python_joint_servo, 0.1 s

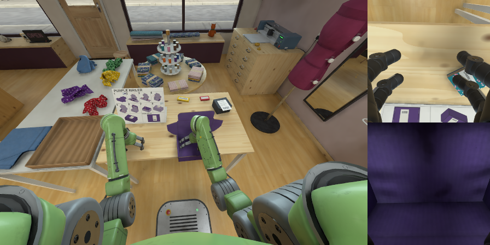R joints -14 -5 30 89 126 138 49, 477 -108 56, 10 0 -100, -3 100 0, 126, tips 18 -96 132, 18 95 133, -18 96 134, -18 -95 133. L joints 10 -32 77 69 54 -138 -48, 450 261 130, 11 0 -99, 0 100 0, 71, tips 18 43 146, 18 -44 146, -18 -44 146, -18 43 147. Torso joints 739. Base. Camera 108 -5 779, 61 -4 -79, -7 -100 0
right.servo_j([-0.236, -0.092, 0.518, 1.549, 2.207, 2.401, 0.856])
right.gripper.move(0.126)
right.move_thumb(0.018, -0.096, 0.132)
right.move_index(0.018, 0.095, 0.133)
right.move_middle(-0.018, 0.096, 0.134)
right.move_ring(-0.018, -0.095, 0.133)
left.servo_j([0.183, -0.567, 1.346, 1.211, 0.938, -2.410, -0.832])
left.gripper.move(0.071)
left.move_thumb(0.018, 0.043, 0.146)
left.move_index(0.018, -0.044, 0.146)
left.move_middle(-0.018, -0.044, 0.146)
left.move_ring(-0.018, 0.043, 0.147)
torso.move(0.739)
base.move(0.000, 0.000, 0.000)

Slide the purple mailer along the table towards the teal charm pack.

right.servo_j([-0.234, -0.085, 0.452, 1.575, 2.291, 2.280, 0.938])
right.move_thumb(0.018, -0.096, 0.131)
right.move_index(0.018, 0.096, 0.133)
right.move_middle(-0.018, 0.097, 0.133)
right.move_ring(-0.018, -0.096, 0.133)
left.move_index(0.018, -0.043, 0.146)
left.move_middle(-0.018, -0.043, 0.146)
left.move_ring(-0.018, 0.043, 0.146)
